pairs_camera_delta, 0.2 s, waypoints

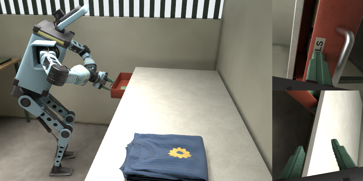R -184 -38 1682, 69 34 64, 48 -87 -5, 52. L -197 -82 2099, 96 27 -4, -23 87 44, 0. Base. Camera 1540, 0 -91 -41

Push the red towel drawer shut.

R: position x=+0 y=+0 z=+0 | L: position x=+27 y=+3 z=-3 rotation rx=+0.2 ry=+0.3 rz=+0.1 grip=+1 | base forward=+0 left=+0 turn_left=+0.0
